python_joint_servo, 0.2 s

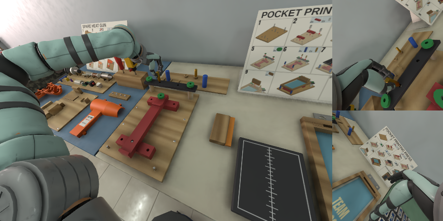R joints 107 91 -62 106 124 -89 51, 540 -272 1085, 0 0 -100, 94 34 0, 81, tips 13 -10 103, 18 89 104, 3 90 105. L joints 130 105 -114 110 99 -57 51, 553 401 970, 6 1 -100, -100 -1 -6, 6, tips 13 -29 104, 20 -48 105, 6 -48 105. Torso joints 144. Base. Head 36 35. Camera 200 53 1253, 49 49 -72, 57 -81 -15
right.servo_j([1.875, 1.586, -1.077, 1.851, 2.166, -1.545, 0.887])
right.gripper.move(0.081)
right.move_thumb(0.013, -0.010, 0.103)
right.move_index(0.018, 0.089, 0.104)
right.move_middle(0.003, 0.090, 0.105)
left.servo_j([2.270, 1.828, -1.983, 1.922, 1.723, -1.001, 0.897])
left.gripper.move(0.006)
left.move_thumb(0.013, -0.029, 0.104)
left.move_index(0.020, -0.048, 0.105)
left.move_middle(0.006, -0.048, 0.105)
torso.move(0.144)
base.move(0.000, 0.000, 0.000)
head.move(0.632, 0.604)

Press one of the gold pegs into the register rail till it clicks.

left.servo_j([2.263, 1.812, -1.985, 1.931, 1.678, -1.014, 0.928])
left.gripper.move(0.000)
left.move_thumb(0.014, -0.041, 0.101)
left.move_index(0.018, -0.042, 0.103)
left.move_middle(0.005, -0.042, 0.103)
